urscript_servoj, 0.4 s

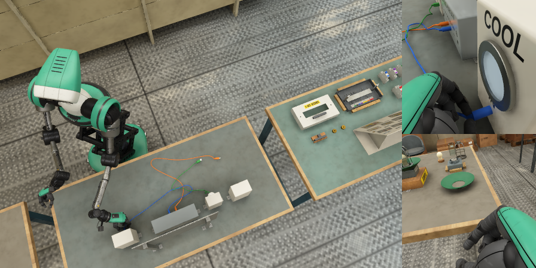R joints 44 -12 -47 78 -32 -96 124, 596 56 167, 67 23 -71, 35 -94 3, 6, tips 15 32 125, 16 62 125, 6 44 74, -10 40 66, -21 39 59. L joints 38 6 12 63 -50 -92 126, 545 492 28, 38 38 -84, 69 -72 -1, 0, tips 17 -35 106, 19 -54 108, 7 -44 69, -10 -40 61, -21 -40 55. Torso joints 323. Base. Camera 509 984 1948, -34 -14 -93, -37 93 -1
servoj([0.7726, -0.2040, -0.8261, 1.3589, -0.5570, -1.6670, 2.1561]) # right
rq_move(240) # right
set_thumb([0.015, 0.032, 0.125]) # right
set_index([0.016, 0.062, 0.125]) # right
set_middle([0.006, 0.044, 0.074]) # right
set_ring([-0.010, 0.040, 0.066]) # right
set_little([-0.021, 0.039, 0.059]) # right
servoj([0.6578, 0.1032, 0.2139, 1.1077, -0.8754, -1.6042, 2.2077]) # left
rq_move(255) # left
set_thumb([0.017, -0.035, 0.106]) # left
set_index([0.019, -0.054, 0.108]) # left
set_middle([0.007, -0.044, 0.069]) # left
set_ring([-0.010, -0.040, 0.061]) # left
set_little([-0.021, -0.040, 0.055]) # left
set_torso([0.323])
set_base([0.000, 0.000, 0.0000])

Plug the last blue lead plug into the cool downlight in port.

servoj([0.7731, -0.2045, -0.8262, 1.3575, -0.5570, -1.6665, 2.1564]) # right
set_index([0.015, 0.062, 0.125]) # right
set_middle([0.006, 0.044, 0.073]) # right
servoj([0.6657, 0.1056, 0.2142, 1.0989, -0.8757, -1.6030, 2.2078]) # left
set_thumb([0.018, -0.041, 0.103]) # left
set_index([0.020, -0.048, 0.105]) # left
set_middle([0.007, -0.044, 0.064]) # left
set_ring([-0.010, -0.041, 0.057]) # left
set_little([-0.021, -0.040, 0.052]) # left
